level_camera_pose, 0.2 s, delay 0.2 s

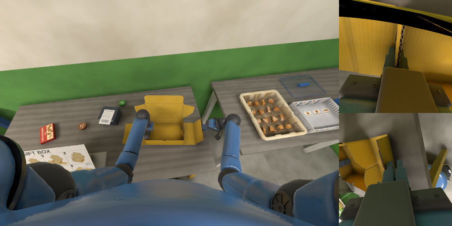R 222 828 396, -56 81 19, 82 57 -2, 8. L -149 871 383, 0 100 -1, 100 0 -3, 6. Base. Camera 1668, 0 85 53, 100 0 0
R555707349444581519582557498008 L463718346500600499600500497006 B500500500

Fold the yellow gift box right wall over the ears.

R558709350445582515583556498000 L463719346500600499600500497000
